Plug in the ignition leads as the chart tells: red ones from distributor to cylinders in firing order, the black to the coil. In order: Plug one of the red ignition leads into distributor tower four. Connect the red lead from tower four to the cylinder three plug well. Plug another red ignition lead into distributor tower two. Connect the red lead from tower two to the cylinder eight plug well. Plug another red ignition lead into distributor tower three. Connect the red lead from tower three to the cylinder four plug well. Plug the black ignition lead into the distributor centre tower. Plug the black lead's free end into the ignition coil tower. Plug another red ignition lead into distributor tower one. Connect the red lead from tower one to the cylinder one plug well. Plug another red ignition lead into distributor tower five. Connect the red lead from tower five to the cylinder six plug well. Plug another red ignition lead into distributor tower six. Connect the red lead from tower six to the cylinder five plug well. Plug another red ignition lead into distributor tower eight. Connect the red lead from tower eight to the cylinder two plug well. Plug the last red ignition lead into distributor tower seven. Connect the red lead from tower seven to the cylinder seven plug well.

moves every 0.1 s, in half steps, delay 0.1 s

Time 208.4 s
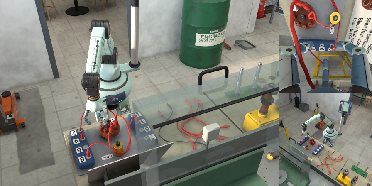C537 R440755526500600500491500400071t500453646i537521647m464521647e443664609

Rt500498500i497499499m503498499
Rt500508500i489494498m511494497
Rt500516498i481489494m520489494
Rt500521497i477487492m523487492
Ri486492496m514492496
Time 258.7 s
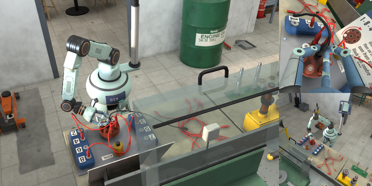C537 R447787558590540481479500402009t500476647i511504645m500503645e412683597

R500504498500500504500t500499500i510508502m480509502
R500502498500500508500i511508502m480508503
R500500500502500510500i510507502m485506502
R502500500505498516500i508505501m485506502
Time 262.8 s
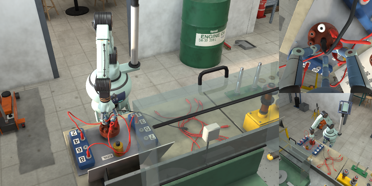C537 R448783558502600499551498414032t500475647i517515647m479512646e447657619

R507488516i535488501
R507474516i534487500
R505460514500496502500i533487499
R505460514500510500500
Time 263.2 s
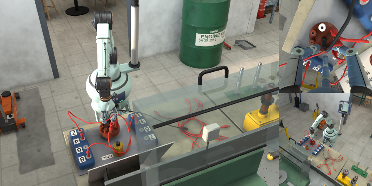C537 R448780558500600500551500414035t500475647i526511649m479512646e448657620

R502474510500528498500i521493498
R502488504502540498500i514493497
R502492504502546498500i510493498
R502494506500548498500i505495498
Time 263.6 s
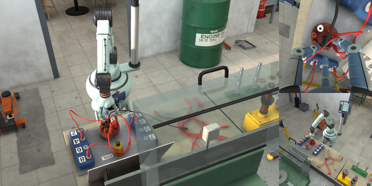C537 R448776559500600500529500404043t500475647i539504648m479512646e447655624

R502496504500550498500i501498499
R500502502500550498500i498500500
R500510500500544500500i495503500
R500524500500528500500i492505501
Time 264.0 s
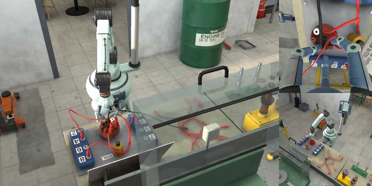C537 R448776560500600500492500400042t500475647i537501646m479512646e447654624

R500536500500512500500i492506500
R500538500i492505500
R500534500i491505500
R500526500i492505500
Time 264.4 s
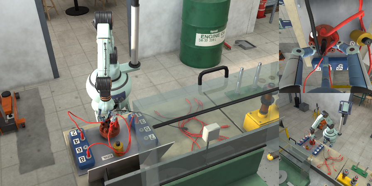C537 R448783560500600500483500401036t500475647i528508647m479512646e447657620

R500518500m500500501
R500510502
hold
R500502500
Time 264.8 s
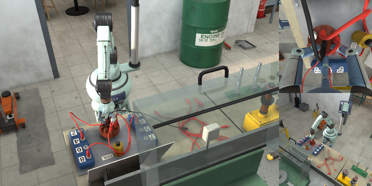C537 R448786560500600500483500401032t500475647i521512647m480512647e448658617

hold
hold
Rm499499500
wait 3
R500500504t500511500i495497500m504498500
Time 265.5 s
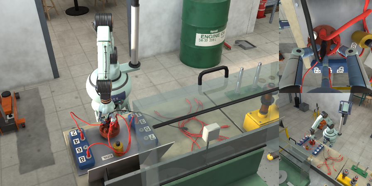C537 R448787560500600500483500401032t500475647i521512647m480511646e448658617

R498500508
Rt500505500i495497500m504498500
Rt500498499i495497500m504497500
Ri495497500m504496500
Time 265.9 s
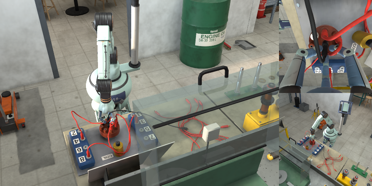C537 R448786561500600500483500401022t500482647i516509647m483511647e448658618

Rm504496500
Rt500506498i495497497m504496497
Rt500516494i485491490m515490490
Rt500525488i474485480m526483480
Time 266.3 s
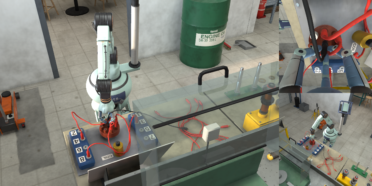C537 R448787561500600500483500401018t500481646i512507647m485510647e447658618

Rt500528484i470482474m531481475
Rt500524486i473484478m526484479
Rt500518491i480487486m519488487
Rt500519490i479487485m520487485
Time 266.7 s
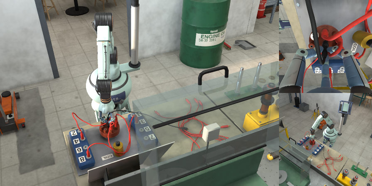C537 R447787561499600500483500401010t500485645i510507644m489507644e448658618

Rt500517491i481487487m519488487
Rt500519489i478486484m521487485
R506500498502500506500t500522487i476485481m523486482
R512500495509500518500t500522488i476485482m523486483
R514502493509500524500t500521488
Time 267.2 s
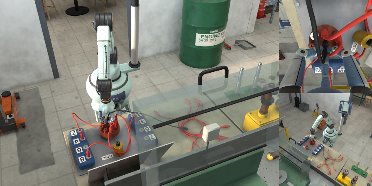C537 R448787561497600500483500401011t500485646i510507645m489507644e448658617

R508506496505500514500
R504512498i477485483m522487484
R502518500
R504524500
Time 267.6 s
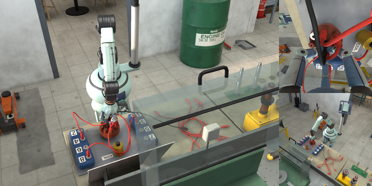C537 R449787560486599505483503401010t500485646i510507645m489506644e451660615

R504530500t500522488i476485481m523486484
R504534500t500524486i474483479m525485483
R504538500t500525485i472482477m527484481
R504540500t500527483i471482475m528483479
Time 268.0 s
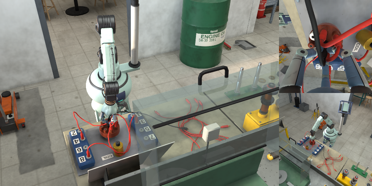C537 R448788560486599504483502401010t500485645i509507644m489507642e451661614

Rt500528482i470481473m529483478
Ri471480473m529481477
Rt500529481i471480472m531480476
Rt500530480i470479470m531480474
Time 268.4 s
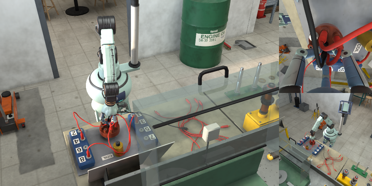C537 R448789561487599505483502401009t500485645i507507643m490508641e451662613

hold
Ri469479470m532480474
Rt500531479i469479469m532480473
hold
R504524498498500492500t500528482i472480473m529481477
R502512500493500478500t500513492i487490489m514490491
R500506500491500474500t500491500i511503501m492503503
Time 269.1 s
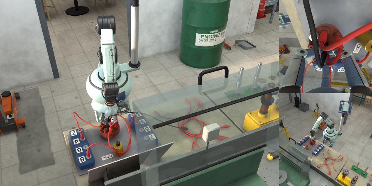C537 R449789561489599504484502401009t500485645i507507643m490508642e451661614

R502504498t500482502i521509503m482509505
Rt500481502i523511502m478510505
Rt500487502i519510502m479510504
R498498502t500496500i514506501m492504501
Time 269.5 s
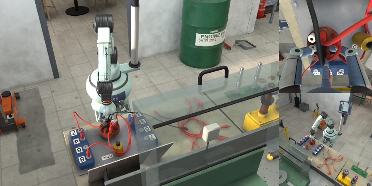C537 R449789560500600500484500401039t500470646i522514646m477514646e448660615

R498492502i509503501m499500500
R500478502t500501500m503498500
R500460500i502500500
R500434500i500498500
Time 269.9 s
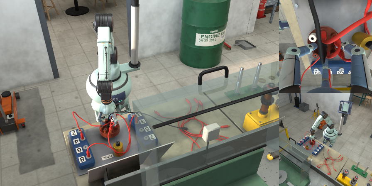C537 R449787560500600500484500401057t500466646i534520647m469517647e448659617

R502404500500502500500i498497500m501500500
R510390502500506500500i495497500
R528392503500512500500i494498500
R554412499502520500500
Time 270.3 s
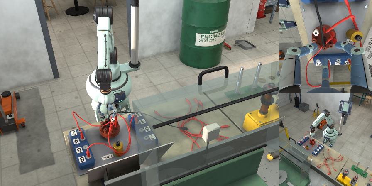C537 R450768560500600499482499402054t500467647i533518647m471517647e448652629

R584446500502532500500
R606476501500542500500
R616496503500546500500
R618508503500546498500
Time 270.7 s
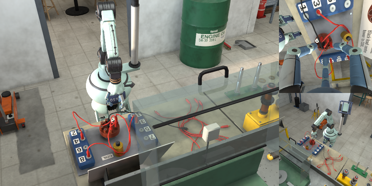C537 R467754561499600500460499408051t500467647i529517647m471517647e451650635

R618512501500546498500
R618512501500548498500
R618512503500546498500
R620514504498546498500
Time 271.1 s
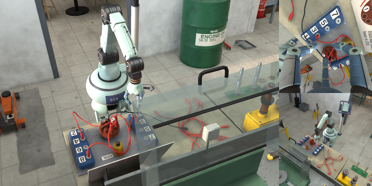C537 R493755561499600500430499428051t500467647i529517647m471517647e459653630

R618518503498548498500
R616526503500548496500
R614534503500548496500
R610542503500546498500
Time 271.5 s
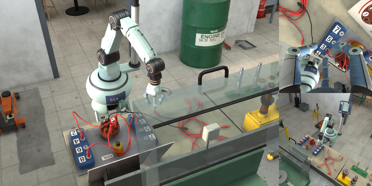C537 R519759562499600500409499458051t500467647i529517647m471517647e471659624

R608552503500546498500
R604554501498546498500
R594548502498542498500
R578542502498534498500
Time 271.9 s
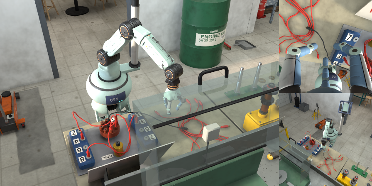C537 R542769563499600500400499492051t500467647i529517647m471517647e486671618

R558532501500526498500
R538520500500516498500
R518510499500508498500
hold
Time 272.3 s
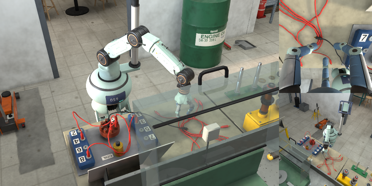C537 R556776563499600500401499512051t500467647i529517647m471517647e495680615

hold
R498500500
hold
hold
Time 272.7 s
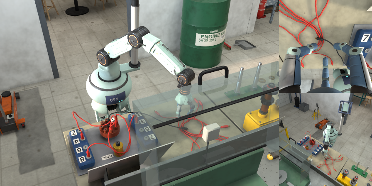C537 R556776563500600500401500513051t500467647i529517647m471517647e495681615

R502500500500482500500t500505500i495497500m504497500
R502502500500462500500
R504504502500442500500t500505500m504497500
R506504502500426500500t500505500i496497500m505498500
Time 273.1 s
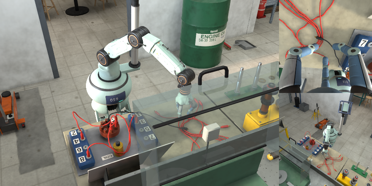C537 R557776563500600500400500494043t500471647i525515647m474514647e495681615

R508502502500418500500t500508497i490494496m510494496
R508504502500418502500t500502500i498499500m503499500
R508504504500420502500t500508497i489494495m511494495
R508504504500420500500t500497501i502502501m498502501
